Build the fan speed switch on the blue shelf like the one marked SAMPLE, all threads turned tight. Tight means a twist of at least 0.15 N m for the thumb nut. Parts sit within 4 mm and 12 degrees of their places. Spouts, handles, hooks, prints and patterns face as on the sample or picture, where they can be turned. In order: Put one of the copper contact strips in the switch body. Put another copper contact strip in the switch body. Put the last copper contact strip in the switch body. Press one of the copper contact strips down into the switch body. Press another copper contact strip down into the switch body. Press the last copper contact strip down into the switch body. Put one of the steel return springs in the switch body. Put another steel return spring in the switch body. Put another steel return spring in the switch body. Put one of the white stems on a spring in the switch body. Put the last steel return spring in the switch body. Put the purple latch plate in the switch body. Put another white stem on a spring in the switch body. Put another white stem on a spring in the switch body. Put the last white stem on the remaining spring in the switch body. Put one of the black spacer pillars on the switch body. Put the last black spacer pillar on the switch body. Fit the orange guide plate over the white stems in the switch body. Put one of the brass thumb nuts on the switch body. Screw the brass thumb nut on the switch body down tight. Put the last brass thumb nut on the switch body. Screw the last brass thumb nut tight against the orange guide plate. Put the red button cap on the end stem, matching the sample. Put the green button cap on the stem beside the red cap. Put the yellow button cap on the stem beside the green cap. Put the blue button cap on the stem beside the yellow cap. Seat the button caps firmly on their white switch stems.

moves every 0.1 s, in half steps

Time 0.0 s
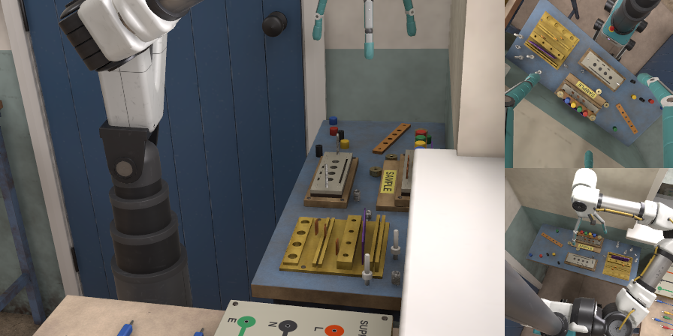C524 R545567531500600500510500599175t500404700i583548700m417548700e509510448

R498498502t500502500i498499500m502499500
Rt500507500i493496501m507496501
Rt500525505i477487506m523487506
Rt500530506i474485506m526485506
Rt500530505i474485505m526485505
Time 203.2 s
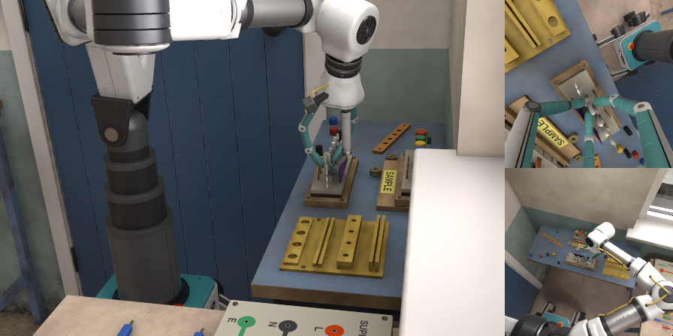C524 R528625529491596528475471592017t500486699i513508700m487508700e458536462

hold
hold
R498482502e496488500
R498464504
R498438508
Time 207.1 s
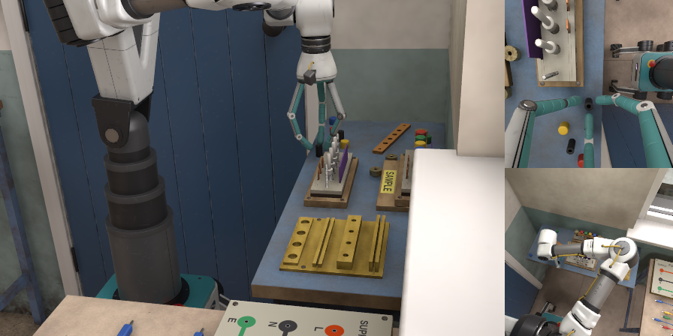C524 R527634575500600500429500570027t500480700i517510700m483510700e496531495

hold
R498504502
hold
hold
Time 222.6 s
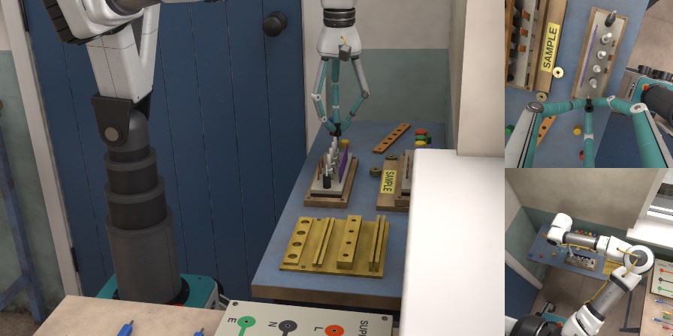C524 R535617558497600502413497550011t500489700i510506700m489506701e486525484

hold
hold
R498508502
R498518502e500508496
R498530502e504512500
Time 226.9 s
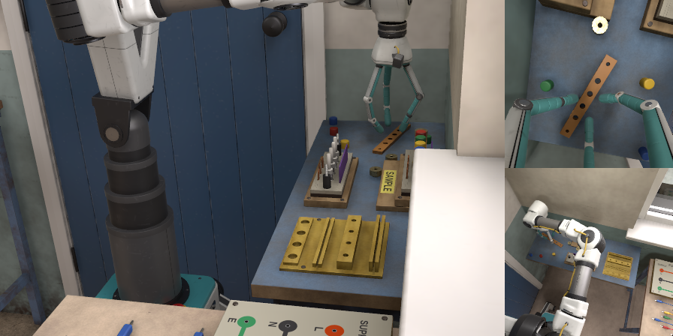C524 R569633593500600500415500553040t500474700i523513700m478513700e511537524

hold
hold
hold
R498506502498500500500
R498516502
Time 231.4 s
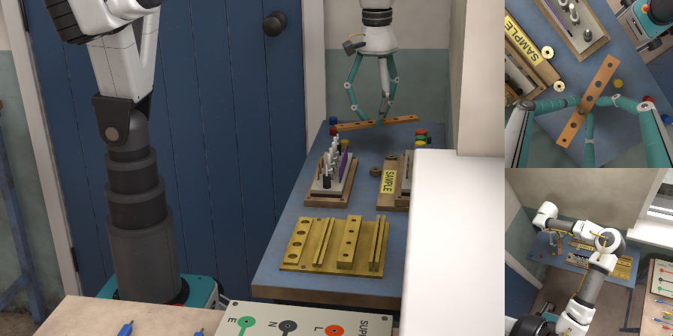C524 R557622577499600501485499599025t500479699i515510699m485510698e502524508

R458478441500594502500i490492497m509492497
R456476441500594502500
R454478439498594504500
R454478439498594504500e453466451
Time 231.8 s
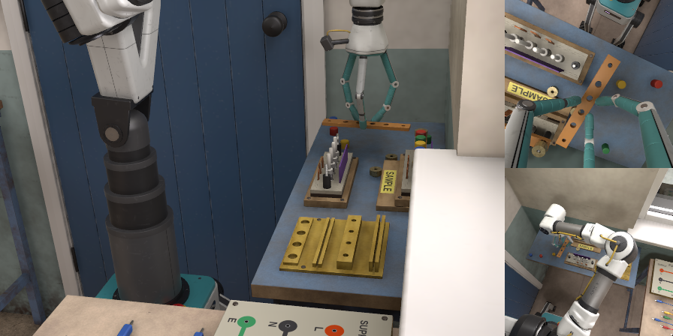C524 R550619566498600501542500591025t500479699i515510699m485510699e495519499

R456478439498594504500
R456478441498596504500
R457478443498596504500
R457478443498594504500e449468461
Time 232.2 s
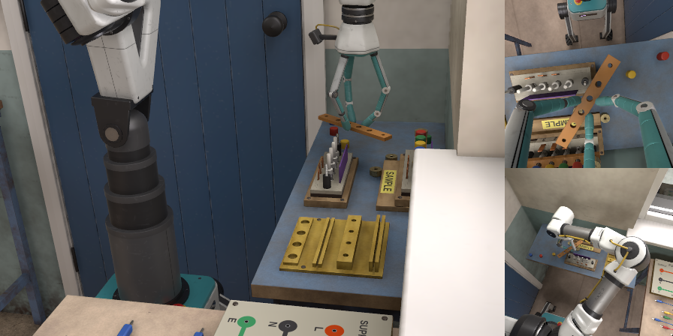C524 R543615556497600502582501558025t500479699i515510699m485510699e487514491

R457478443496594504500e447470461
R457478443496594502500i491491496e443468460
R457478443496594502500e443476458
R459484445498590502500e445482461
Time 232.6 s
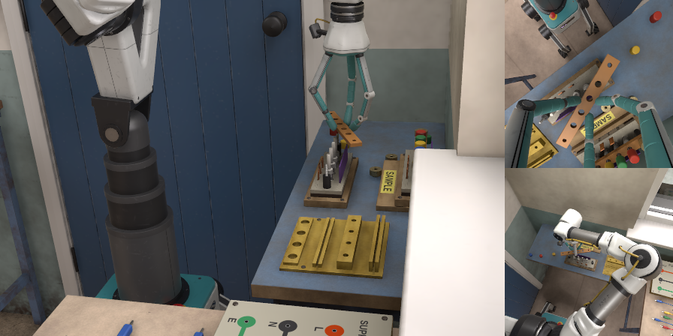C524 R536612546497600501599503510025t500479699i516509699m485510699e479509485

R461492449498582504500e449488463
R471508461498560502500e465496473
R481522475498538502500
R488520490498520500500
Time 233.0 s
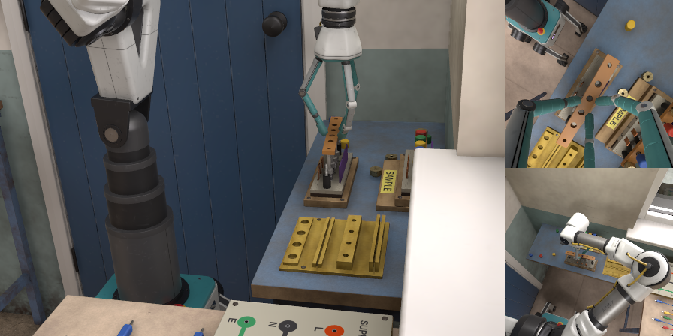C524 R532614540496600502597504478025t500479699i516509699m485510699e472507481

R494514498
hold
hold
hold
R498506504500500498500m508491497
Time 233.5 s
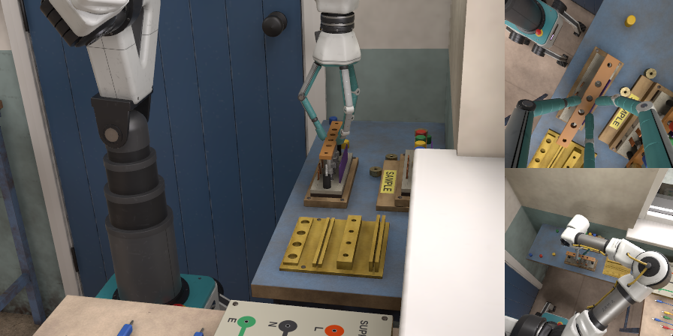C524 R532615540496600502597504475025t500479699i516509699m485510699e472508480

R498512504498502494500
R498512504
R498508504
R498504504
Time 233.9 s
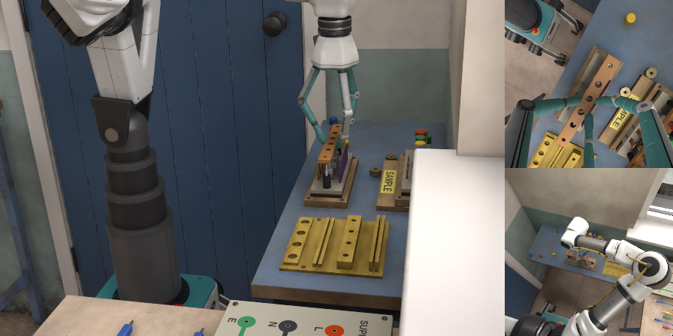C524 R532617540499600501597501474026t500479699i515509699m484509699e472508480

R498504504
hold
R500502502
R500502502m510493496
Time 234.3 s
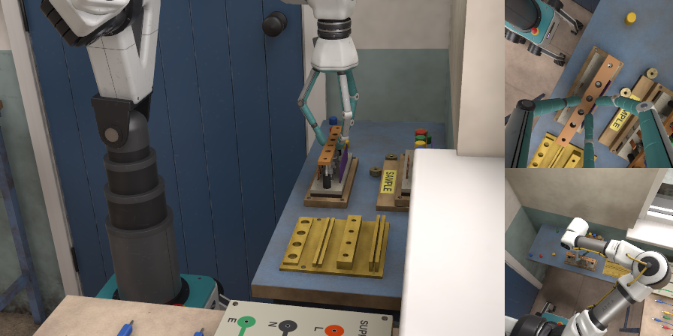C524 R532618540499600501597501474026t500479699i515509699m484509699e473508480

R500504502
R498504502
hold
R498504502
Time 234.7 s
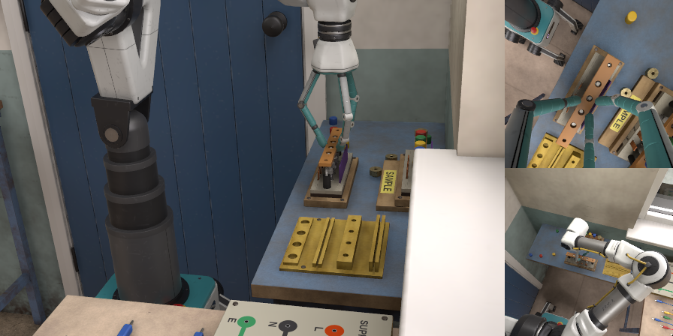C524 R532619540499600501597501474025t500479699i515509699m485509699e473509480

R498504502
Ri491491496m508492497
hold
hold
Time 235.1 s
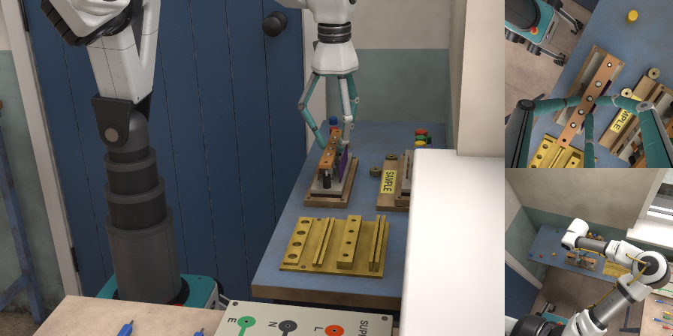C524 R532620540499600501597501474025t500479699i515509699m485509699e473509480

hold
R498504502
R498508502
R498508502
hold
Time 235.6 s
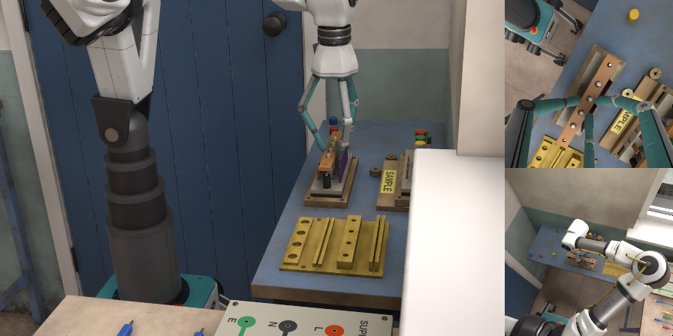C524 R532621540499600501597501474025t500479699i515509699m485509699e473510480

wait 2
Rt500507498i493493497m506494497
Rt500502499i498498499m502498499
Rt500499500i501500500m499500500
Rt500499500i501501500m499501500
Rt500499500i501501500m499501500
Rt500498500i502501500m498501500
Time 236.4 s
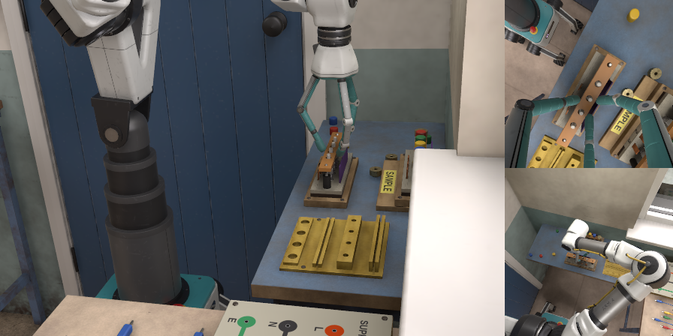C524 R532621540499600501597501474030t500476699i517511699m483511699e473510480

Rt500495500i505503500m495502500
Rt500496500i505503500m495502500
Rt500498500i504502500m496502500
Ri502501500
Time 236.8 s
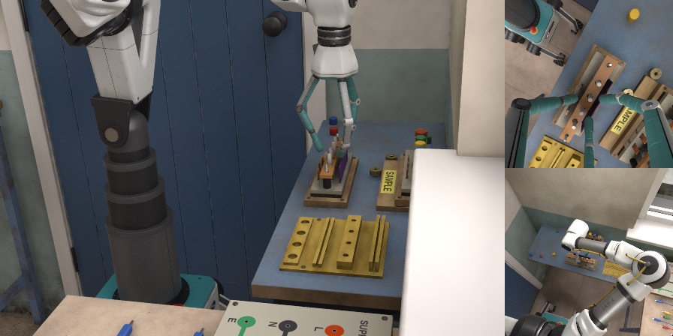C524 R532621540499600501597501474041t500472699i523514699m478513699e473510480

Rm498501500
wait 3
R500496502
R500494502
R500490502
hold
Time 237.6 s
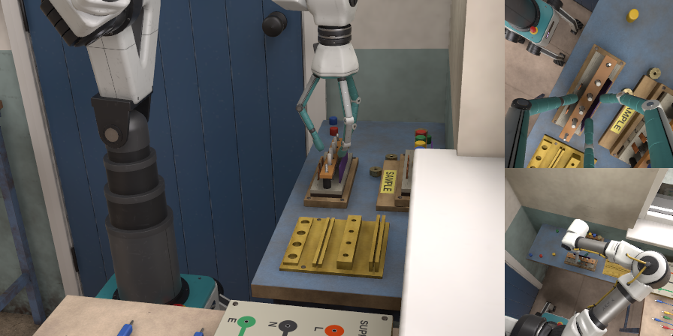C524 R532621540499600501597501474042t500472699i523514699m476514699e473510480

hold
hold
hold
R500484504500498500500
R504468506500492500500e494488502
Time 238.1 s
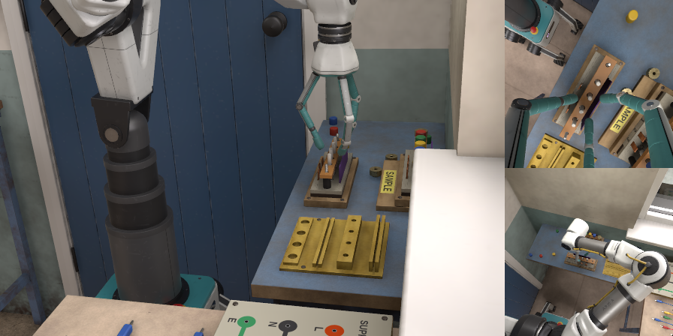C524 R532619540499600501597501475042t500472699i523514699m476514699e473510480

R516458510500474498500e498486506
R528460515500454498500e510492512
R540474517498434500500
R546488519498422500500
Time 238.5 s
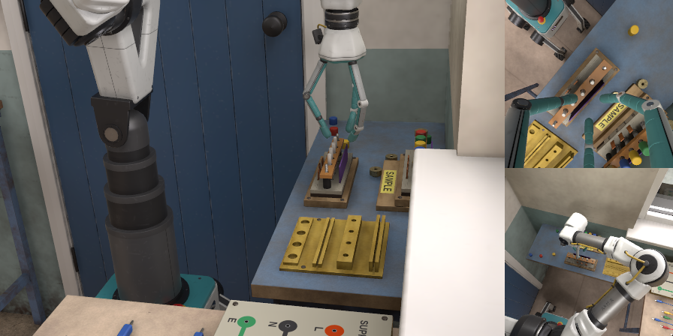C524 R537614542499600501600501500042t500472699i523514699m476514699e474508482

R549502521498416500500
R551510523500414498500e540530519
R551520523500414498500e541534521
R551530521500416498500e541536521
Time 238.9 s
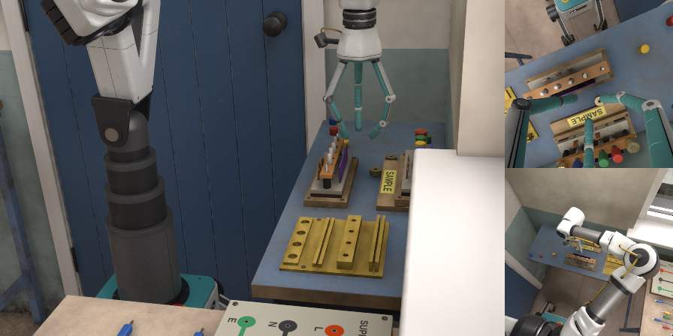C524 R545616545499600500589500545042t500472699i523514699m476514699e481512485

R542546519500428498500
R534554515500442498500
R520556513500464498500
R510548506498480498500
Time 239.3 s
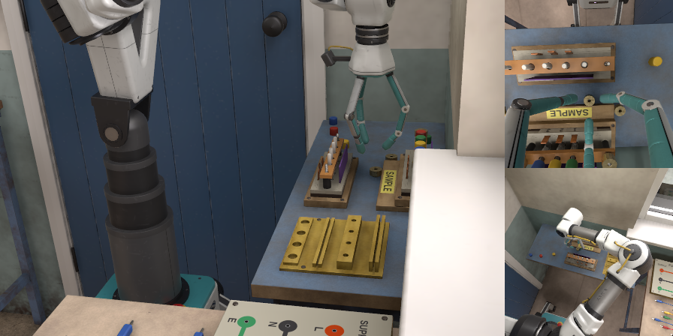C524 R550625547500600500572500569042t500472699i523514699m476514699e487518488

R504532504
hold
hold
hold
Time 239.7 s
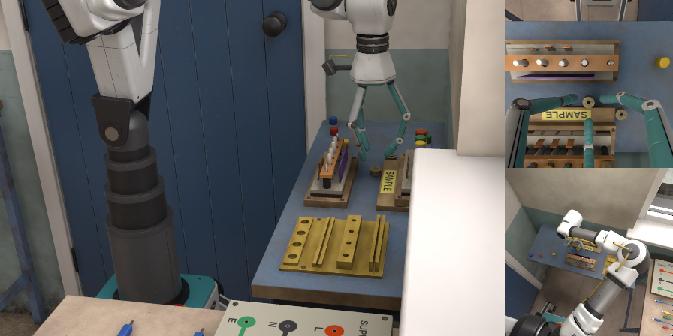C524 R551628547500600500570500571042t500472699i523514699m476514699e488521489

R498498502
hold
Rt500501500m511494500
Rm523486492
Rm523486491
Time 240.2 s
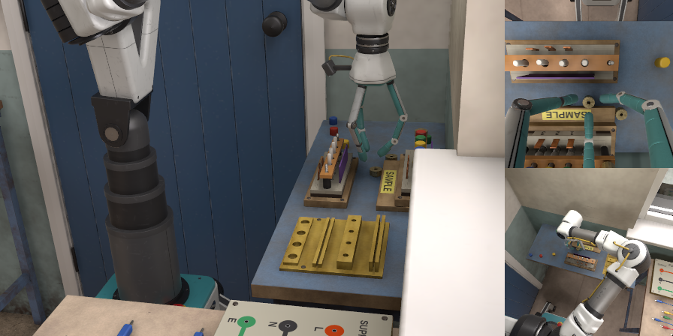C524 R551628547500600500570500571030t500473699i523514699m492505695e488521489

Rm522487490
Rm521488487
Rm517490488
hold
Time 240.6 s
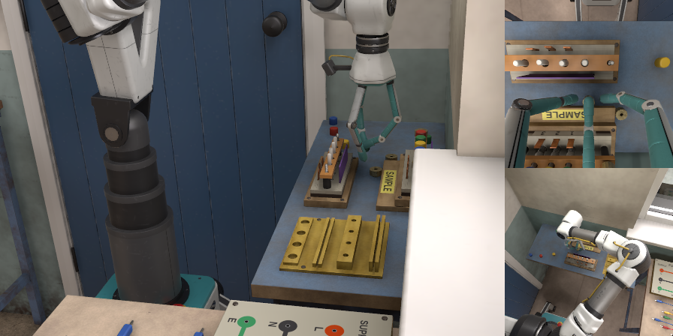C524 R551628547500600500570500571034t500473699i523514699m514491682e488521489

hold
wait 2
R506504500
R512510498
R520518497
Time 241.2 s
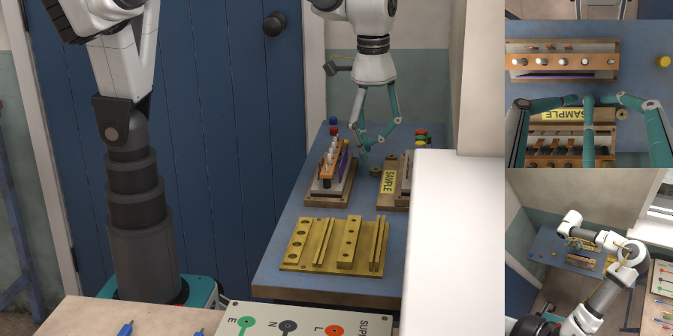C524 R551628547500600500570500571037t500473699i523514699m518489679e489521489

R522522495
R516526496
R508530498500500500500e510518504
R502530500e508518502
